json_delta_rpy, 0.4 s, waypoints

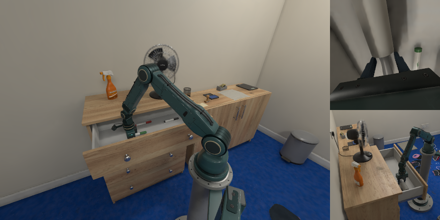R 479 -125 21, 0 0 -100, 71 -71 0, 50. Camera 51 415 624, 30 -82 -48, -94 -34 0

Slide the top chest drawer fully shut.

{"arm": {"position": {"x": 0.0, "y": 0.0, "z": 14.0}}}
